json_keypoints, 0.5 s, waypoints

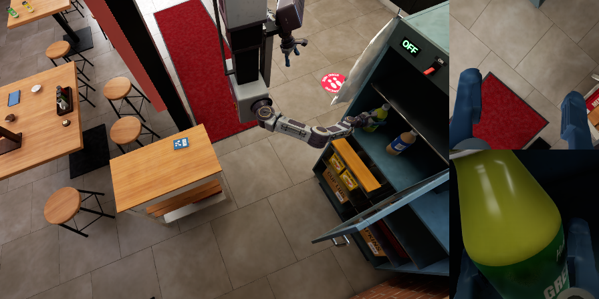R 634 -316 235, 99 4 -15, 4 -100 0, 72. L 280 70 409, 30 -18 -94, -81 -57 -15, 72. Base. Camera -191 -825 1311, -1 46 -89, 97 -22 -12
{"right": {"points": [515.4, -321.0, 253.4, 631.7, -269.8, 234.6, 635.9, -361.7, 235.0]}, "left": {"points": [244.5, 91.2, 521.5, 243.2, 43.4, 402.2, 317.5, 95.9, 415.9]}, "base": [0.0, 0.0, 0.000]}

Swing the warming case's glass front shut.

{"right": {"points": [385.8, -348.6, 237.7, 502.3, -297.6, 218.8, 506.3, -389.5, 219.2]}, "left": {"points": [244.8, 90.9, 521.7, 243.5, 43.1, 402.4, 317.7, 95.7, 416.0]}}
